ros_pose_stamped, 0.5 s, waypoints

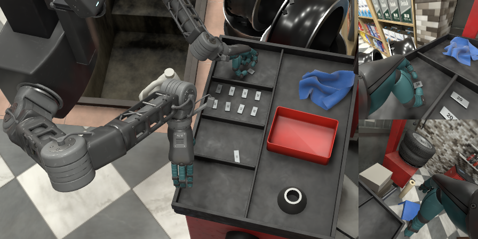R 454 -196 284, 0 0 -100, 26 -97 0, 96, tips 15 -12 123, 21 106 124, 4 106 125, -13 107 122. L 504 310 15, 45 -21 -87, -42 -91 1, 14, tips 17 -26 106, 17 -67 107, 6 -43 74, -10 -40 66. Base. Camera 751 -812 1755, -21 44 -87, 95 29 -9
right_pose: {position: {x: 0.4540, y: -0.1962, z: 0.2843}, orientation: {x: -0.992, y: -0.130, z: 0.000, w: 0.000}}
right_gripper: {position: 0.0960}
right_thumb: {thumb_x: 0.0149, thumb_y: -0.0120, thumb_z: 0.1231}
right_index: {index_x: 0.0211, index_y: 0.1056, index_z: 0.1242}
right_middle: {middle_x: 0.0039, middle_y: 0.1063, middle_z: 0.1253}
right_ring: {ring_x: -0.0126, ring_y: 0.1067, ring_z: 0.1216}
left_pose: {position: {x: 0.5039, y: 0.3104, z: 0.0151}, orientation: {x: 0.944, y: -0.206, z: 0.251, w: 0.059}}
left_gripper: {position: 0.0143}
left_thumb: {thumb_x: 0.0172, thumb_y: -0.0260, thumb_z: 0.1062}
left_index: {index_x: 0.0173, index_y: -0.0674, index_z: 0.1074}
left_middle: {middle_x: 0.0064, middle_y: -0.0434, middle_z: 0.0743}
left_ring: {ring_x: -0.0102, ring_y: -0.0402, ring_z: 0.0660}
base: {forward: 0.0000, left: 0.0000, turn_left: 0.000}

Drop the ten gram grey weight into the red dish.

right_pose: {position: {x: 0.4540, y: -0.1962, z: 0.2844}, orientation: {x: -0.992, y: -0.130, z: 0.000, w: 0.000}}
left_pose: {position: {x: 0.5074, y: 0.3158, z: 0.0029}, orientation: {x: 0.953, y: -0.160, z: 0.254, w: 0.047}}
left_thumb: {thumb_x: 0.0176, thumb_y: -0.0257, thumb_z: 0.1061}
left_index: {index_x: 0.0170, index_y: -0.0676, index_z: 0.1078}
left_middle: {middle_x: 0.0063, middle_y: -0.0432, middle_z: 0.0747}
left_ring: {ring_x: -0.0102, ring_y: -0.0402, ring_z: 0.0653}
base: {forward: 0.0000, left: -0.0001, turn_left: 0.000}
